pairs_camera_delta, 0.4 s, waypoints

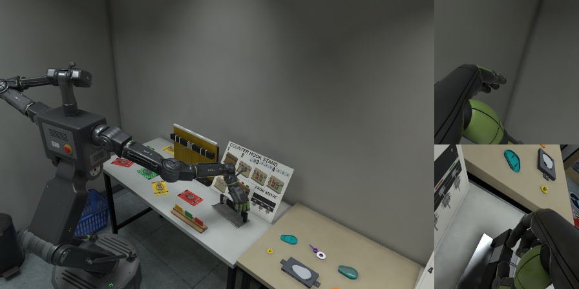R 119 332 1520, -5 88 48, 63 40 -67, 12, tips 17 27 106, 18 65 108, 6 44 74, -10 40 66, -22 39 60. L -805 -414 1849, 54 16 83, 54 69 -48, 96, tips 15 12 123, 21 -106 124, 4 -106 125, -13 -107 122, -28 -104 102. Base. Camera 1829, 5 -88 -47

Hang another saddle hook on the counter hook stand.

R: position x=-1 y=+1 z=+1 grip=-4 thumb thumb_x=+0 thumb_y=+3 thumb_z=-1 index index_x=+1 index_y=-5 index_z=-1 middle middle_x=+0 middle_y=+0 middle_z=-1 ring ring_x=+0 ring_y=+0 ring_z=-2 little little_x=+1 little_y=+0 little_z=-2 | L: position x=+0 y=+0 z=+0 rotation rx=-0.1 ry=+0.0 rz=+0.0 | base forward=+0 left=+0 turn_left=+0.0
